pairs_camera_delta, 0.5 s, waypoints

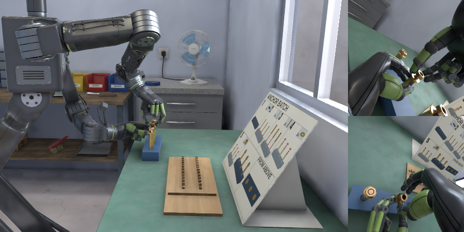R -83 21 1313, -3 98 21, 95 10 -31, 30, tips 15 24 124, 24 69 125, 6 69 125, -10 40 66, -21 39 60. L -90 62 1324, 97 20 -17, -21 22 -95, 12, tips 15 -33 124, 24 -60 125, 6 -59 125, -10 -43 56, -22 -42 51. Base. Camera 441, 2 -97 -23

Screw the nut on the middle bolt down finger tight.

R: position x=+1 y=+0 z=-1 grip=-13 thumb thumb_x=+0 thumb_y=+7 thumb_z=+0 index index_x=+0 index_y=-7 index_z=+0 middle middle_x=+0 middle_y=-7 middle_z=+0 ring ring_x=+0 ring_y=+0 ring_z=+0 little little_x=+0 little_y=+0 little_z=+0 | L: position x=+0 y=+2 z=+1 rotation rx=+0.2 ry=-0.1 rz=+0.2 grip=-12 thumb thumb_x=+0 thumb_y=-18 thumb_z=-6 index index_x=-2 index_y=+8 index_z=-3 middle middle_x=+0 middle_y=+9 middle_z=-4 ring ring_x=+0 ring_y=+0 ring_z=+0 little little_x=+1 little_y=+0 little_z=+0 | base forward=+0 left=+0 turn_left=+0.0
